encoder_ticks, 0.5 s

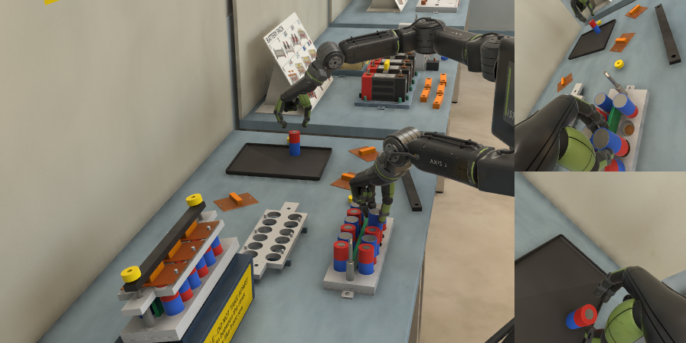R joints 81 83 -86 88 71 -51 32, 498 -546 102, 0 0 -100, 95 -33 0, 43, tips 15 18 124, 24 76 125, 6 76 125, -10 41 66, -21 39 59. L joints 88 41 -95 106 92 -48 -10, 453 51 97, 0 0 -100, -30 95 0, 24, tips 15 -27 124, 24 -66 125, 6 -65 125, -10 -43 56, -22 -42 51. Torso joints 427. Base. Camera 922 1377 822, -15 -90 -40, -98 18 -4
2968,2990,1065,3049,2851,1464,2408,43,15,18,124,24,76,125,6,76,125,-10,41,66,-21,39,59,3045,2514,970,3253,3096,1505,1940,24,15,-27,124,24,-66,125,6,-65,125,-10,-43,56,-22,-42,51,427,0,0,2048

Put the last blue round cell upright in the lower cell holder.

2961,2987,1062,3047,2847,1474,2413,43,15,18,124,24,76,125,6,76,125,-10,41,66,-21,39,59,3042,2513,970,3249,3095,1506,1938,8,17,-52,116,22,-51,120,6,-53,120,-10,-43,56,-21,-41,51,427,0,0,2048
